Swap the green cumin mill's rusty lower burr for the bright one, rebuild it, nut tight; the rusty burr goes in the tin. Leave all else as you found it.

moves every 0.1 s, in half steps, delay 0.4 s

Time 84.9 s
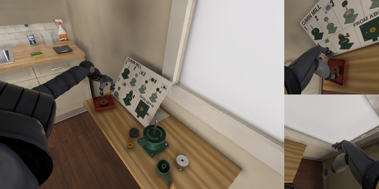C535 R583527280500600500594500535096t515488623i521606624m504606625r487607622l472604602e567510197 L458628429497600502440499420064t515493624i524414626m507414625r490460566l479461560e406584340

L583486427498526498500e503496506
L583486429498526500500
L581486429498526500500
L581484429498526498500
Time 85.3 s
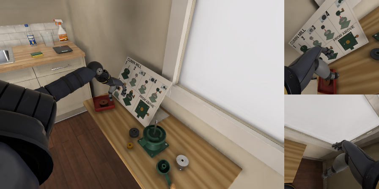C535 R583527280500600500594500535096t515488623i521606624m504606625r487607622l472604602e567510197 L476625413498600501424499435064t515493624i524414626m507414625r490460566l479461560e406586339

L581486427498526498500
L581486427500526498500
L581484429500526498500
L581484429498526498500
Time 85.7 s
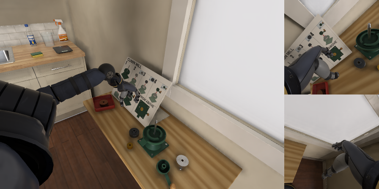C535 R583527281500600500594500535096t515488623i521606624m504606625r487607622l472604602e567510197 L494621397498600501413499451064t515493624i524414626m507414625r490460566l479461560e408584342

L581484429498526498500
L581486429500526498500
L581486429500526498500
L581486429498528498500
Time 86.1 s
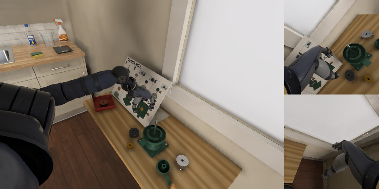C535 R583527280500600500594500535096t515488623i521606624m504606625r487607622l472604602e567510197 L512618381499600501405499470064t515493624i524414626m507414625r490460566l479461560e415581349

L581490429498534498500
L582500431500538498500
L580516433498534498500
L576534434498530498500
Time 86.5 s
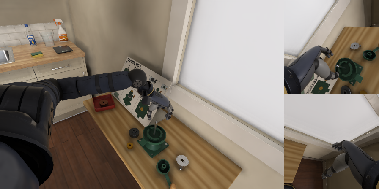C535 R583527280500600500594500535096t515488623i521606624m504606625r487607622l472604602e567510197 L530615366499600501401499489064t515493624i524414626m507414625r490460566l479461560e427576358

L565558443500518498500
L553576455
L534590469
L520594481
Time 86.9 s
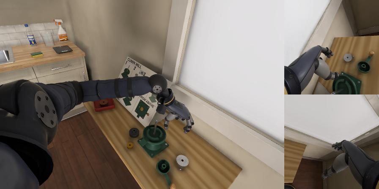C535 R583527281500600500594500535096t515488623i521606624m504606625r487607622l472604602e567510197 L547619351499600500401499515064t515493624i524414626m507414625r490460566l479461560e445584359

L509582491
L503558496
L500530498
L498510500
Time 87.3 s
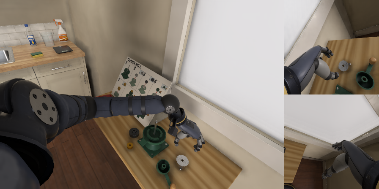C535 R583527280500600500594500535096t515488623i521606624m504606625r487607622l472604602e567510197 L555637343499600500402499518064t515493624i524414626m507414625r490460566l479461560e453594352

hold
hold
hold
hold
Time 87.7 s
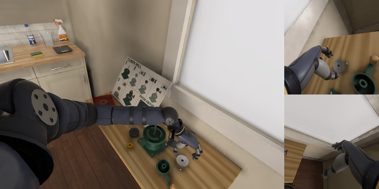C535 R583527281500600500594500535096t515488623i521606624m504606625r487607622l472604602e567510197 L555646343500600500402499518064t515493624i524414626m507414625r490460566l479461560e453597349

L500516498t500502500i500498500m500498500
L499532496
L497540496
L498540498
L500538500
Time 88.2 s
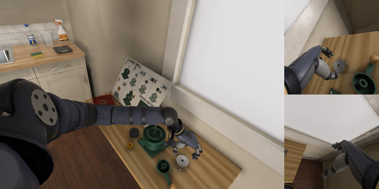C535 R583527280500600500594500535096t515488623i521606624m504606625r487607622l472604602e567510197 L555647343500600500402500518065t515493624i524413626m507414625r490460566l479461560e453597349

L500532500
L500518500
hold
hold
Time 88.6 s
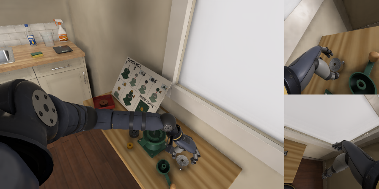C535 R583527280500600500594500535096t515488623i521606624m504606625r487607622l472604602e567510197 L555655343499600500402499517067t515494624i524412626m507412625r490460566l479461560e453600347

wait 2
Lt500495500i500504500m500505500
hold
Lt500495500i500505500m500505500
Lt500496500i500505500m500505500
Lt500496500i500505500m500505500
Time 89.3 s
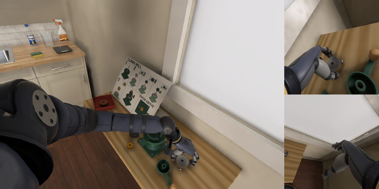C535 R583527280500600500594500535096t515488623i521606624m504606625r487607622l472604602e567510197 L555658343500600500402500518067t515494624i524412626m507412625r490460566l479461560e453601346

Lt500496500i500505500m500505500
Lt500496500i500505500m500499500
Lt500499500i500501500m500501500
Lt500492499i499503499m500504499r500499499l500500499
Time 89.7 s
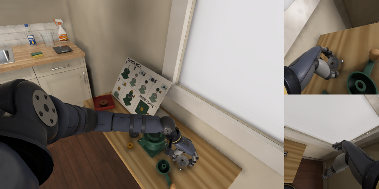C535 R583527280500600500594500535096t515488623i521606624m504606625r487607622l472604602e567510197 L555658343500600500402500518054t515488624i524419626m506419625r490460566l479461560e453601346

Lt501484498i499507499m500508498r500500497l500500497
Lt501479497i499510499m500510498l501500497
Lr500500497
L500486500t501479497i499511499m500511498r500500497l501499497
L500464500r500500497
L495438505500492498500r500500497l500500498
L480420515500480498500t502479496r500500497l500500498
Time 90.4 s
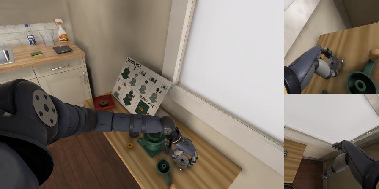C535 R583527280500600500594500535096t515488623i521606624m504606625r487607622l472604602e567510197 L555658343500600500402500517049t515485624i524422625m506421625r490460563l479461557e453601346

L461414527500468500500e458478516
L450414537500458500500e451476514
L445414541498452500500r499499499l500499499
L445412543498450502500
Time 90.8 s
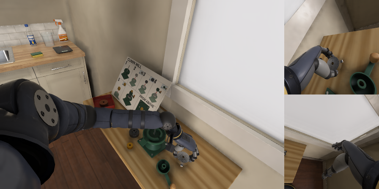C535 R584527281500600500594500535096t515488623i521606624m504606625r487607622l472604602e567510197 L553647344500600500401500510049t515485625i524422626m507421625r491460559l479461554e450597349

L445412543500450502500
L445412543500450502500r500499499l500499499
L445414541500450502500
L447416541500450502500
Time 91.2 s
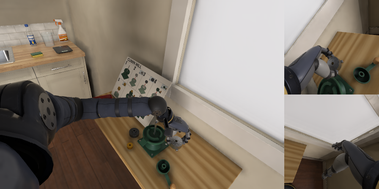C535 R583527281500600500594500535096t515488623i521606624m504606625r487607622l472604602e567510197 L542628353500600499403500476049t515485625i524422626m507421625r490460558l479459552e439591352

L451434539500454500500r500499499
L456466534500458502500
L467500524500470502500
L482528514500486502500
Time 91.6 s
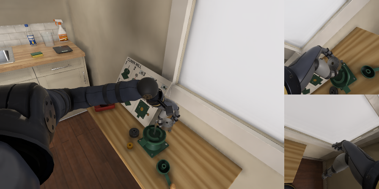C535 R583527281500600500594500535096t515488623i521606624m504606625r487607622l472604602e567510197 L530610362500600500418500442049t515485625i524422626m507421625r490459557l478459551e433584356

L493534505
L498518500
hold
hold
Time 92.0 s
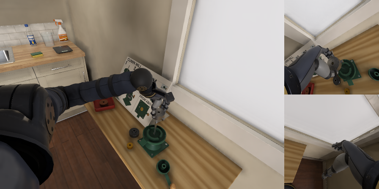C535 R583527281500600500594500535096t515488623i521606624m504606625r487607622l472604602e567510197 L523609368500600499433500426049t515485625i524422626m507421625r490458556l478458551e429585354

hold
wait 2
L500494498
hold
hold
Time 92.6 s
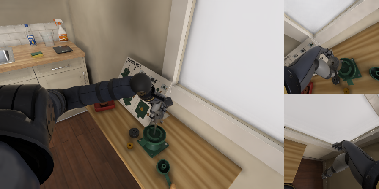C535 R583527281500600500594500535096t515488623i521606624m504606625r487607622l472604602e567510197 L523612368499600500433499426049t515485625i524422626m507421625r490458556l478458551e429586353

hold
L498506500498500500500
L498518502
L498524500
L500528500500500498500
L500532498
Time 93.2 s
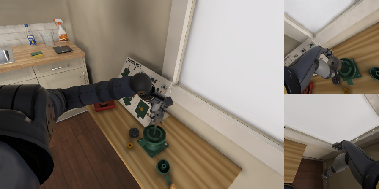C535 R583527281500600500594500535096t515488623i521606624m504606625r487607622l472604602e567510197 L523611368499600499433499426049t515485625i524422626m507421625r490458556l478458551e429586353

L500538498
L500552498
L498564498
L498560500
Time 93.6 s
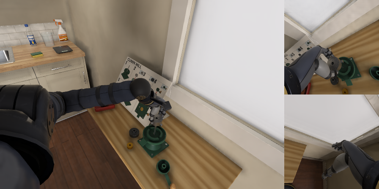C535 R583527281500600500594500535096t515488623i521606624m504606625r487607622l472604602e567510197 L523618369500600498433499426049t515485625i524422626m507421625r490458556l478458551e428588351

L500548500
L500526498
hold
hold
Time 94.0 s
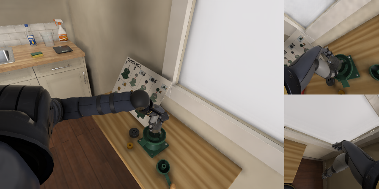C535 R583527281500600500594500535096t515488623i521606624m504606625r487607622l472604602e567510197 L523632368500600498433499426049t515485625i524422626m507421625r490458556l478458551e426593346

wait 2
L500498500
L500502500
L500504500
L500506498
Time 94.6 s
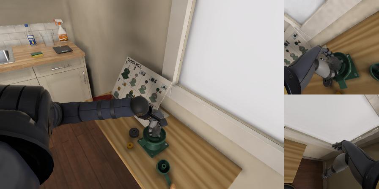C535 R583527281500600500594500535096t515488623i521606624m504606625r487607622l472604602e567510197 L523636368500600498433499426049t516485625i524422626m507421625r490458556l478458551e426594345

L500508498
L500508498t500479496i498511498r500499500
L500508498
hold
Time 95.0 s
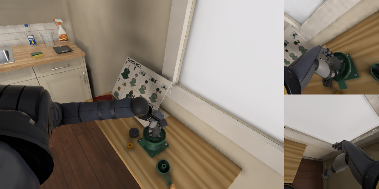C535 R583527281500600500594500535096t515488623i521606624m504606625r487607622l472604602e567510197 L523637368500600499433499426049t516485625i524422626m507421625r490458556l478458551e426595345

L498500498
hold
hold
L500502500t501489499i499505499m500505499
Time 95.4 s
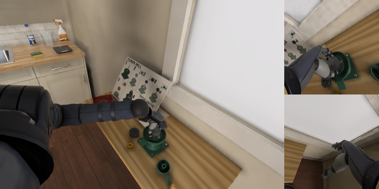C535 R583527281500600500594500535096t515488623i521606624m504606625r487607622l472604602e567510197 L523639368500600499433499426049t515485625i524422625m506421625r490457556l478458551e426596344

Lt500499500i500500501m500501500
Lt500501500i500498500m500498500
Lt500502500i500497500m500497500
Lt500503500i500496500m500496500
Lt500507500i500492500m500492500r500501502l500501501
